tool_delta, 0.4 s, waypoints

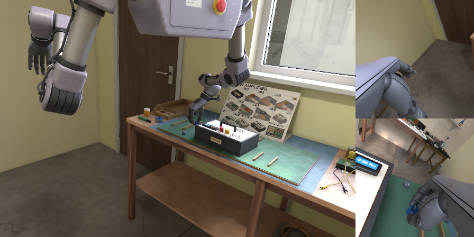R 132 470 1328, 1 100 0, -90 1 -43, 14, tips 15 31 124, 22 60 125, 5 60 125, -11 40 60, -27 38 55. L -493 182 963, 0 100 0, 56 0 -83, 96, tips 15 12 123, 26 -105 124, 5 -106 125, -16 -106 122, -40 -102 103. Base. Camera 536, 2 32 95, 100 -7 0

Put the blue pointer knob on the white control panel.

R523490425500500538486t502513497i499493498m500494498r500502496l500501497 L500500500t500500500i500500500m500500500 B500500500
